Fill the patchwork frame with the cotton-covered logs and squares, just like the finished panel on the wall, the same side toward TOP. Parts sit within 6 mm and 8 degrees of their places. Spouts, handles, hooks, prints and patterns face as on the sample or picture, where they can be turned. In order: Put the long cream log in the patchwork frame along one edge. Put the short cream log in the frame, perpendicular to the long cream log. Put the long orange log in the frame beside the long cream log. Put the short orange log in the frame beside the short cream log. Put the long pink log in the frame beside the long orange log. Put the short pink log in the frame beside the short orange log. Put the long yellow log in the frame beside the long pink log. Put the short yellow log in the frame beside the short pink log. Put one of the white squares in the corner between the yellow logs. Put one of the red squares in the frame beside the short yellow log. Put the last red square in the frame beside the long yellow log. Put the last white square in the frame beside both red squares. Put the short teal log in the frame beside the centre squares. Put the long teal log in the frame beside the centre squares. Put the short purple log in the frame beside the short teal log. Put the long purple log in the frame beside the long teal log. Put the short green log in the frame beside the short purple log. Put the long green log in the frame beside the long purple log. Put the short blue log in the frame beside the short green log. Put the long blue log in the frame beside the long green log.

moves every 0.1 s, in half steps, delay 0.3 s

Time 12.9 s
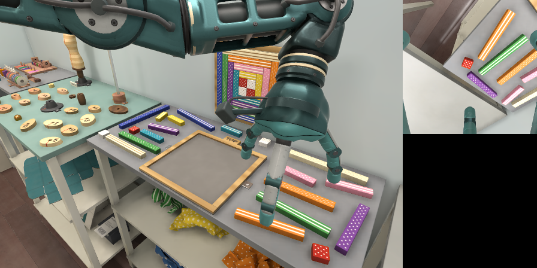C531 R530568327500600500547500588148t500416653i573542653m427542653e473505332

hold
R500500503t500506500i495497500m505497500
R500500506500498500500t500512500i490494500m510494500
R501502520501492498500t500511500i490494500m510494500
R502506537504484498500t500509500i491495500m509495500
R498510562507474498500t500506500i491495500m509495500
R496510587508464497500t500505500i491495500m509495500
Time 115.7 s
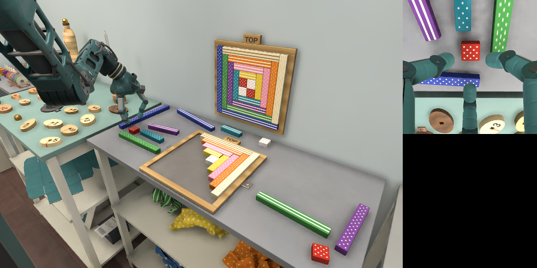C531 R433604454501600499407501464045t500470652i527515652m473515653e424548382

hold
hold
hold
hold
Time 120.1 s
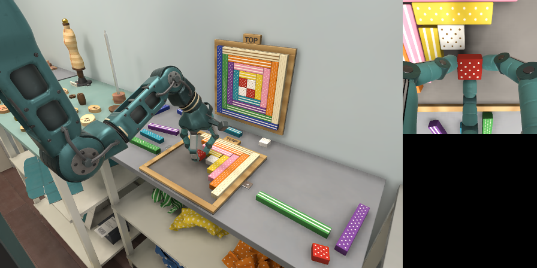C531 R494609403500600500406500465027t500476652i521512652m485509650e438567347

R500522500t500506498i494494497m502497499
R500514500t500502499i498498499m501499499
R500506500t500499500i501500500m499500500
Rt500499500i501501500m499501500
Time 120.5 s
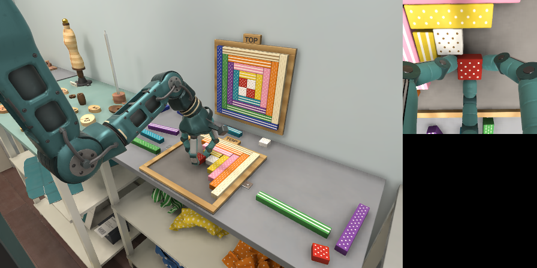C531 R494612403500600500406500466027t500476652i521512652m485509649e437568346

Rt500498500i502501500m498501500
Rt500497500i502501500m498501500
Rt500496500i503502500m497502500
Rt500495500
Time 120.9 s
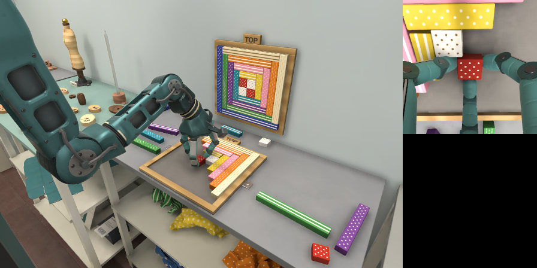C531 R494614403500600500406500466030t500474652i522513652m484509650e437568346

hold
Rt500495501
hold
hold
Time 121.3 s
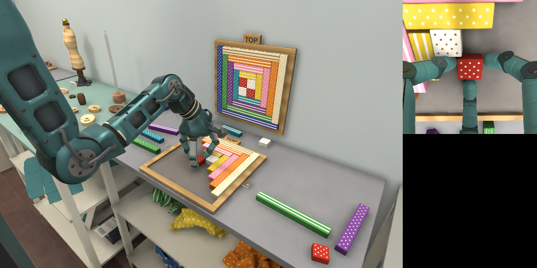C531 R494614403500600500406500465035t500472651i525515652m481511649e437568345

R501500498501500498500t500496501
R501494498511500491500
R498488499520500483500t500496501
R490486505522500482500t500497501
R482488511519498485500
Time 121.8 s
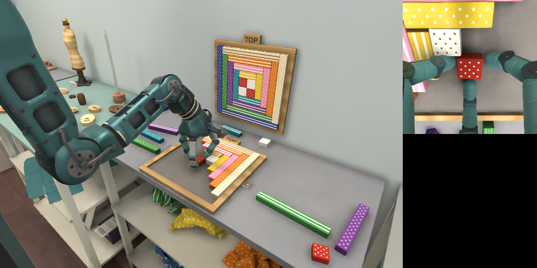C531 R494614403501600501406501465037t500471651i526515652m481511650e437568345

R487494512511498491500t500501500m496502501
R496500510t500502500i501500500m494503502
R511500518m494503502
R520500523
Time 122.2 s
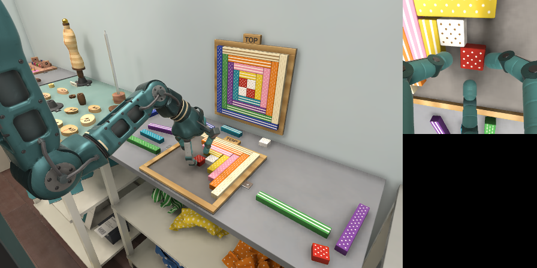C531 R492611404513598515408517466039t500467652i526515652m481511650e431569337

R523500523m498501501
R518500519
R509500511
R505500504
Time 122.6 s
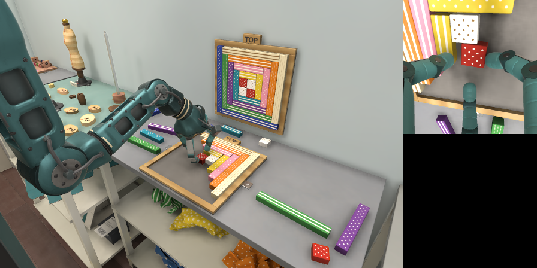C531 R494611408513598516408518466043t500469652i526515652m475514651e432569339

R502500501i499499500
hold
hold
Ri498499500
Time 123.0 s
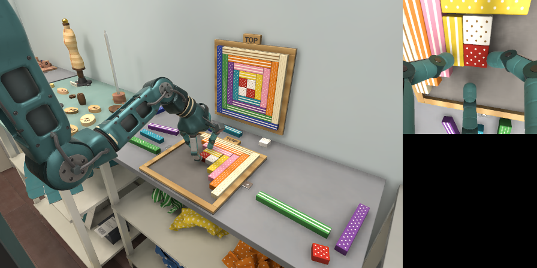C531 R496611410513598516408518466045t500469652i528516652m474515652e434568342

Ri497498500
R497500497
R495500493
R494500492
R495496493
R497486495i501500500m499500500
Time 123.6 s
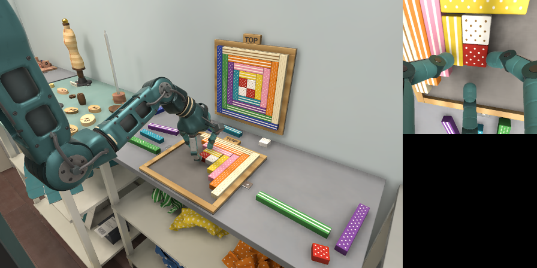C531 R495611410513598516408518466044t500469652i527516653m474515652e434568342

R502478491500504500500
R518480476500512503500
R535486454500520506500
R554492430501530508500
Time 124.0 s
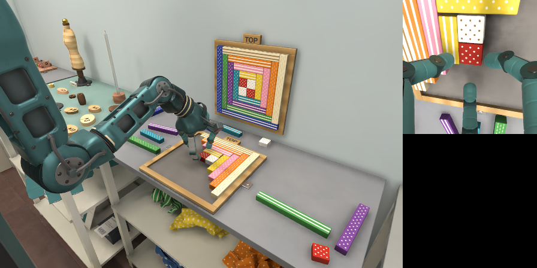C531 R495609408513598516408518466043t500469652i526515653m474515652e433568341

R567498412499538510500
R573500402499542510500
R573500399498544509500
R574500397496544510500
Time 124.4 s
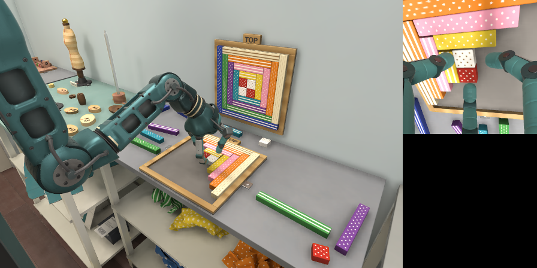C531 R504606397511598514402513483044t500469652i526515653m474515652e434568341

R576500399495544509500
R576500399496546507500
R576500399496546507500
R576500399495544506500
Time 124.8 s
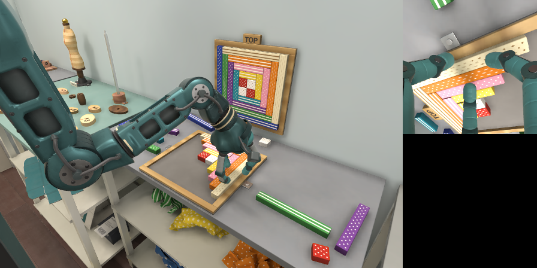C531 R519606375507599510401505515044t500469652i526515653m474515652e440568342

R574500400495544506500
R574500400495544506500
R574500400495544506500
R568506408493540505500
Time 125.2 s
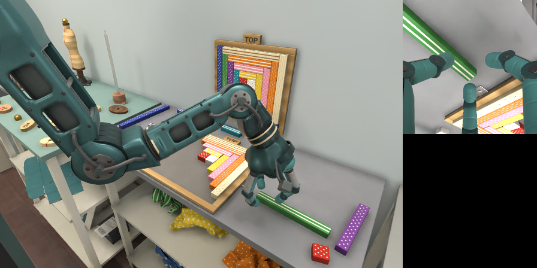C531 R536606353504600506411501546044t500469652i526515653m474515652e453565342

R560512420495536503500
R540516445496526502500
R523514467497514500500
R509510489497506500500
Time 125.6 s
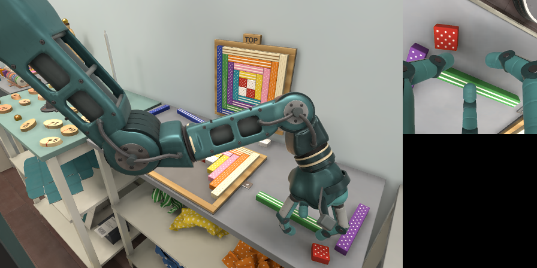C531 R551607333501600502430499571044t500469652i526515653m474515652e471558339

hold
R500502503
hold
hold
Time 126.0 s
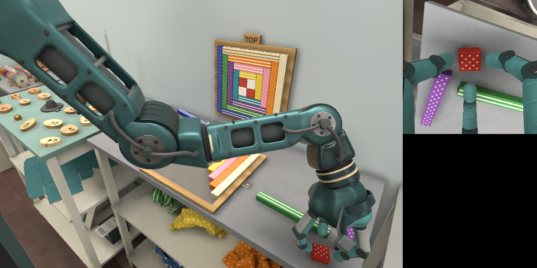C531 R555610327500600501438499578044t500469652i526515653m474515652e478553337

hold
R500502500500498500500
R500508500
R500516500500498500500
R500520500t500502501i497498500m502499501
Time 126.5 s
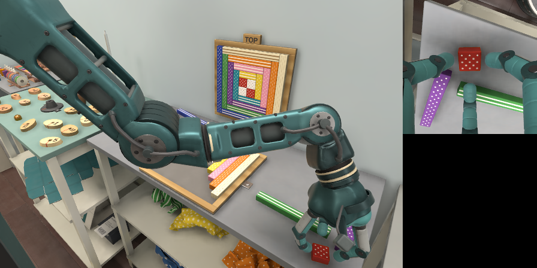C531 R555610327500600500437500578044t500469652i526515653m474515652e478553338

R498518499t500507501i495497500m506496501
R500512500t500510500m508495500
R500506500t500506500i495497500m505497500
Rt500502499i498499499m502499499
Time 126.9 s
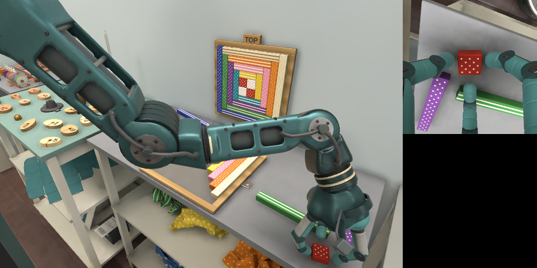C531 R555613327500600500436500577044t500470652i526515653m474515652e478553337

Rt500504498i494496497m504498498
Rt500508497i490494496m508495496
R500496500t500510496i488493495m510494495
R499488502
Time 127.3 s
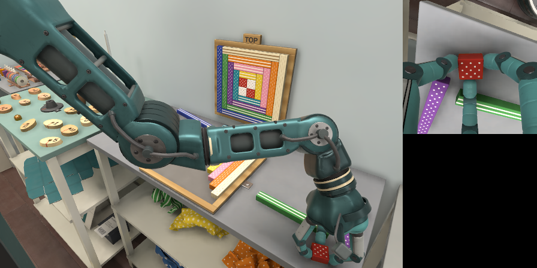C531 R555615327500600500436500577032t500476653i523513653m480511653e479553337

R497472503498498499500m505497498
R493460508500496500500
R477458523500486500500
R459468544500476500500
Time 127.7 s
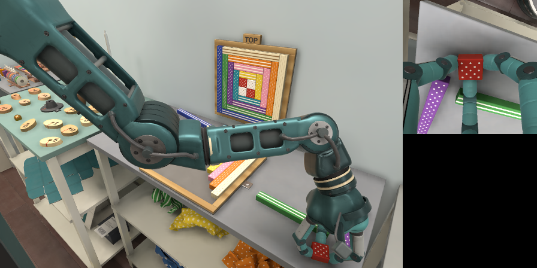C531 R555614327500600500436500577027t500477652i522513652m485508650e478553337

R439482566500464500500
R425494583500454500500
R417500592500450500500
R415500593502450501500
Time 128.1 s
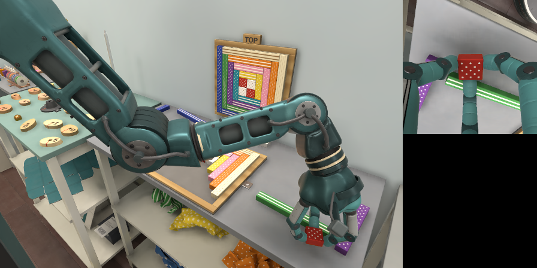C531 R551606332501600500429500570027t500477652i522513652m485509650e472557339

R415500593502450501500
R417502592502450501500
R415502593502450501500
R415502593502450501500
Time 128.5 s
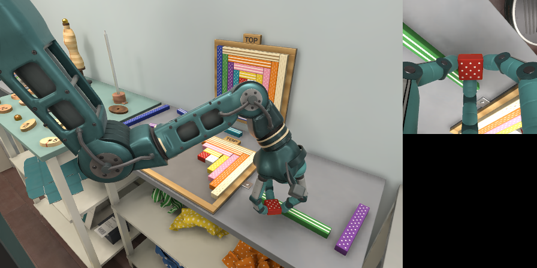C531 R533605351501600500409501541027t500477652i522513652m485509650e455564342

R415502593500450500500
R417502592502450501500
R423506587500452503500
R434512575500458503500
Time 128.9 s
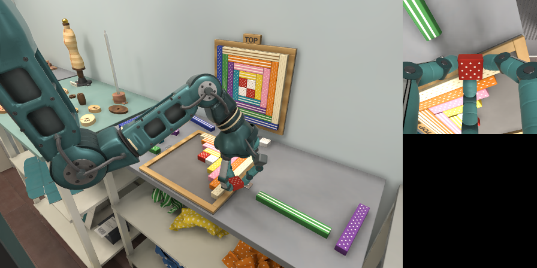C531 R515605370501600500400501505027t500477652i522513652m485509650e441568342

R452516554502472501500
R474516530502484501500
R491512513
hold
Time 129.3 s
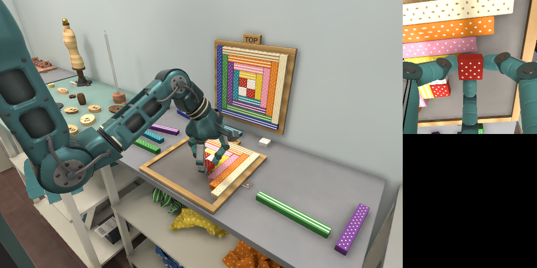C531 R498606388501600499404500471027t500477652i522513652m485509650e435568341

R500502500
hold
Ri489492495m505498498
Ri489492495m505498498
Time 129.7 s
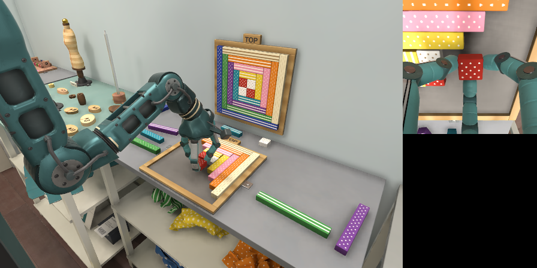C531 R495609392500600500407500464027t500477652i522513652m485509650e434568340

Ri489492495m505498498
R502500501500502500500i489492495m505499498
R502502501500504500500i489492495m505499498
R503508500500504500500i489492495m505499498
R503514500500504500500i489492495m505499498
R502520501i489492495m505499498
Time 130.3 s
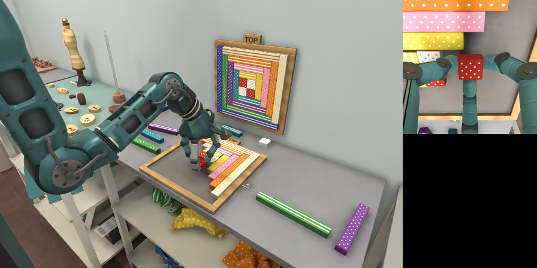C531 R495609392500600500406500465027t500477652i522512652m485509650e434568340

R500522500t500506497i491494496m504499498
R500516500t500502499i497498499m501500499
Rt500499500i501500500m499500500
Rt500499500i501501500m499501500
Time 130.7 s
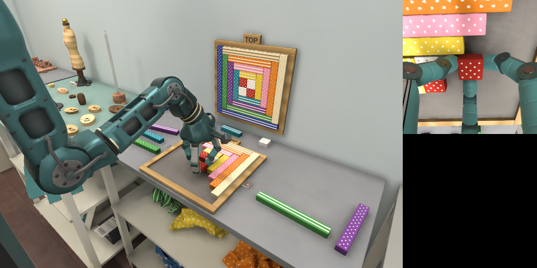C531 R495612392500600500406500467027t500477652i522513652m485509650e434568340

R500500500503500497500t500498500i502501500m498501500
R498494499512498489500t500498500i502501500m498501500
R496488499520496483500t500495500i504502500m494504501
R487486502522496482500t500495500m492504502
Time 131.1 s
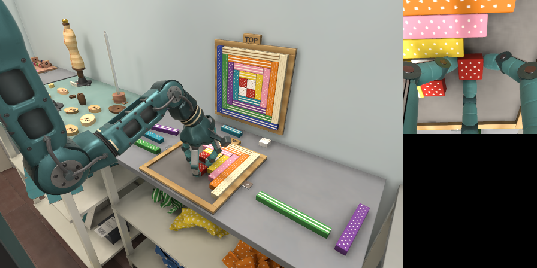C531 R495613392500600500406500467030t500475652i523513653m484509650e434568340

R481488510519498485500t500497500i501501500m493504502
R485494511m495503501
R496498510
R512500516
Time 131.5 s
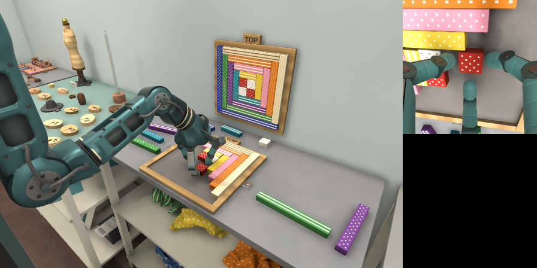C531 R494611393511598513407515466041t500470652i527515653m478513651e427569333

R520502523500500500500
R521500521
R518498519
R511500512
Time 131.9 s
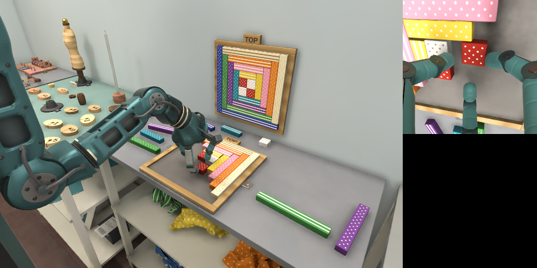C531 R494611396513598516408518466043t500470652i526515653m475515652e426569332

hold
hold
hold
R498502496i497499499
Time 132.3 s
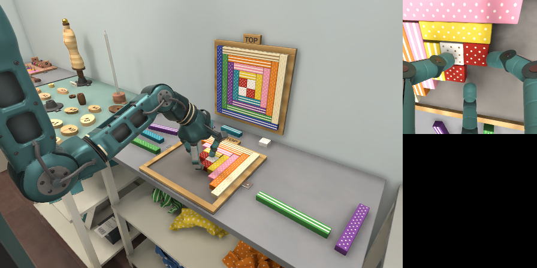C531 R497611400513598516408518466045t500470652i528516653m474515652e430569336

R494500492
R494498492
R495494493t500503500i498499500m502499500
R500486497t500505500i496498500m504498500
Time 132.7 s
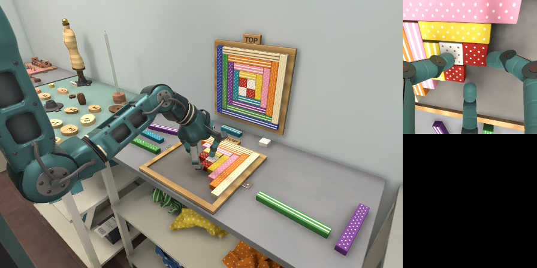C531 R497611399513598516408518466044t500470652i527515652m474515652e429569336

R506480502503502500500t500505500
R525480517508508497500t500505500i496498500m504498500
R547488531514514493500t500505500i496498500m504498500
R572496545522522490500t500505500m504498500
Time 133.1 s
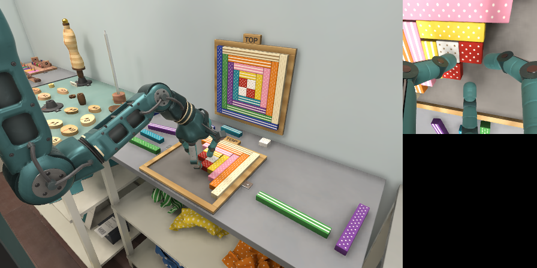C531 R496609398513598516408518467037t500473652i524514652m477514652e428569335

R592500559529526488500t500505500i496498500m504498500
R602500566532528488500t500505500i496498500m504498500
R605500566533530489500t500505500m504498500
R605500566535530491500t500505500i496498500m504498500
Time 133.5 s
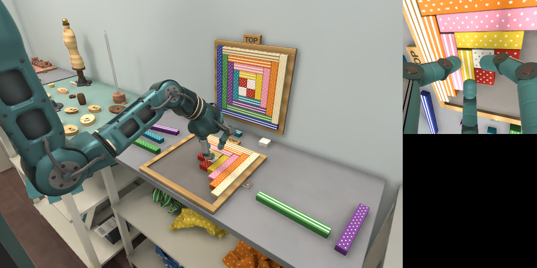C531 R508606406521594527405526481027t500479652i520511652m481511652e433569339

R600500564536528492500t500505500i496498500m504498500
R587502558534522492500t500505500i496498500m504498500
R572504548527518494500t500504500i496498500m504498500
R546504530518512497500i496498500m504498500
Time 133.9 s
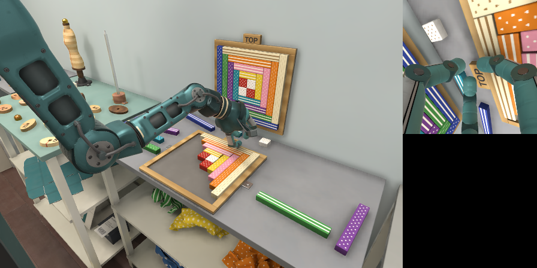C531 R531606421534584543406534509017t500485652i516509652m485509652e445566351

R522502514510506498500i496498500m504498500
Rt500502499i498499499m502499499
Rt500505498i495497497m506497497
Rt500501500i499500500m501499500
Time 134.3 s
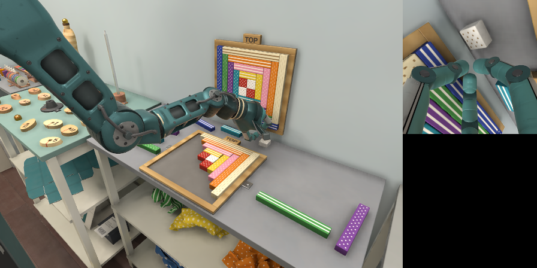C531 R544607430541575552409533525007t500490653i511507652m489506652e455561359

R500500500t500503498i496498498m504498498
Rt500501499i498499499m503499499
Rt500498501i500500501m499500501
R500500500t500498501
R502504501
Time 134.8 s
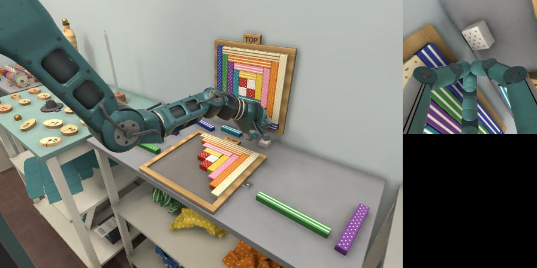C531 R544607430542574552409534526001t500492651i508505651m492504651e456561360

R503508503
R505518504
R505524507499502502500
R505520507
R505512504
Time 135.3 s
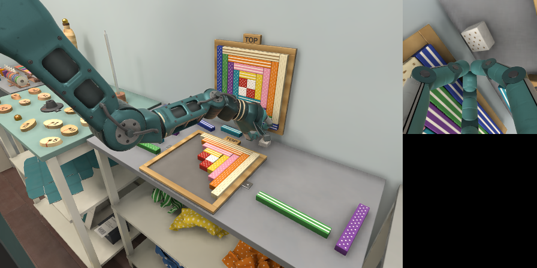C531 R545608430542574552409534526003t500490652i509505652m491505653e456560360

R503506497
R505502491
R510500482
R515500474
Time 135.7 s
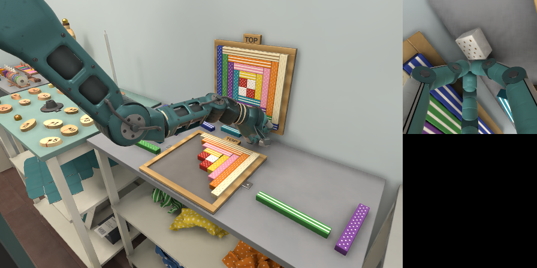C531 R546612431542575552409533526003t500490652i509505652m491505653e458559363

R517500472
R517500475
R512500484
R505500491
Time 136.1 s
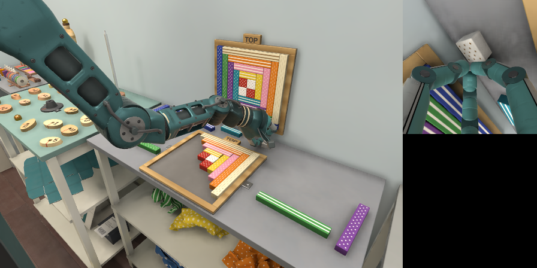C531 R548612427542575552409533526003t500490652i509505652m491505653e459559361

R499500502
R495496506
R493486505
R494478498
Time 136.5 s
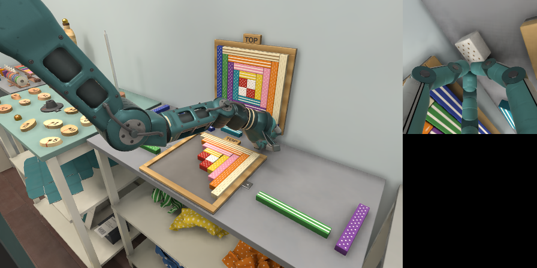C531 R550612424542575552409533526003t500490652i509505652m491505653e459559359

R495478496
R498484496
hold
R500498500
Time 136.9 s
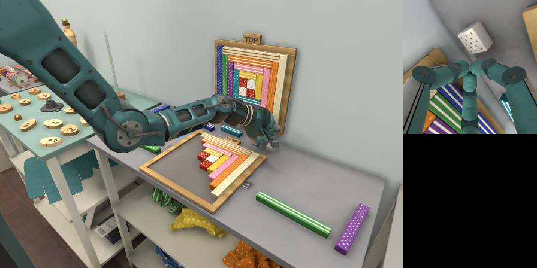C531 R549609425542575552409533526003t500490652i509505652m491505653e458560359

R500500500
hold
hold
hold
R500498500
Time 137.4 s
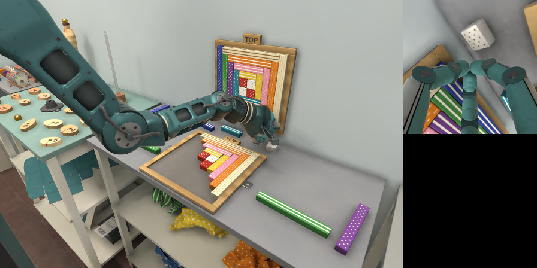C531 R549607424542575552409533526003t500490652i509505652m491505653e457560358

R500494500
R500490500
R501480498
R501470498
R501468498501500498500
R500472497
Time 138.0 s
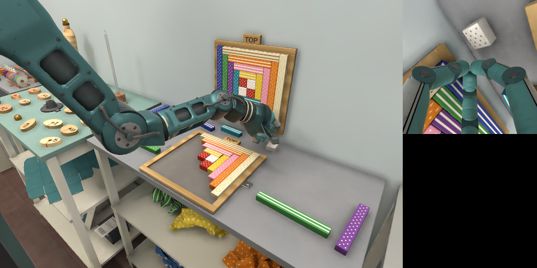C531 R549606424542575552409533526003t500490652i509505652m491505653e457561358

R500482497
R500492500
hold
hold
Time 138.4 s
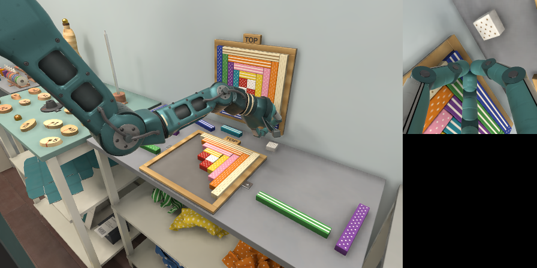C531 R549600424543574552410534527003t500490652i509505652m491505653e457561357

hold
hold
R500510500e500510500
R500526500e500526500
R500536500e500538500
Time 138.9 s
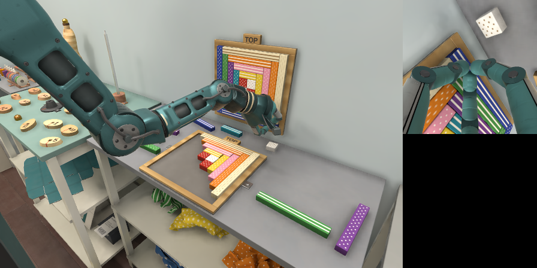C531 R549599424543574552410533527003t500490652i509505652m491505653e457561357

R500534500e500538500
R500524500e500526500
hold
hold
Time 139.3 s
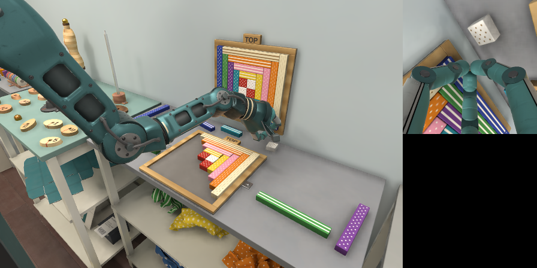C531 R549605424543574552410533527003t500490652i509505652m491505653e457566357

hold
hold
R502504501
R503508503
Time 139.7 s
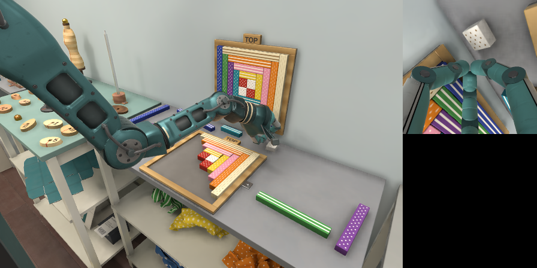C531 R549607424543574552410534527003t500490652i509505652m491505653e457569357

R506514505499498502500
R508522507
R506520505
R503514503
R501506498
